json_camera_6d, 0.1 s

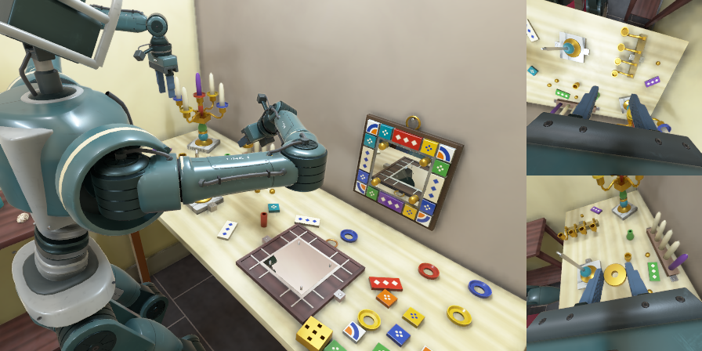R -50 -109 1080, -49 24 84, 77 -33 54, 39. L -326 -285 1151, -1 85 53, -67 -40 63, 55. Base. Camera 707, 1 -85 -53
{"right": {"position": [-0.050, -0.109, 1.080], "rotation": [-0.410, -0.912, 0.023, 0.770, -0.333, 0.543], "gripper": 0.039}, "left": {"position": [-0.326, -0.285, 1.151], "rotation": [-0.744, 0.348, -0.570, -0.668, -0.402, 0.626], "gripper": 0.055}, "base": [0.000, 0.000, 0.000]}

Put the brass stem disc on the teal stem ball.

{"right": {"position": [-0.111, -0.122, 1.064], "rotation": [-0.490, -0.870, -0.056, 0.641, -0.403, 0.653], "gripper": 0.033}, "left": {"position": [-0.326, -0.285, 1.151], "rotation": [-0.744, 0.348, -0.571, -0.668, -0.401, 0.626], "gripper": 0.055}, "base": [0.000, 0.000, 0.000]}
